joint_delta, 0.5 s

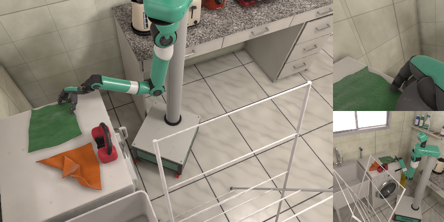R joints 55 2 117 -7 -64 67, 447 -489 992, 68 -19 -71, -27 -96 0, 56, tips 21 6 153, 21 110 155, 9 54 93. Camera 1067 404 2288, -52 -20 -83, -37 93 0

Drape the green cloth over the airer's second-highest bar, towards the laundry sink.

R496497482494519508492t499507500i500494500m500500499
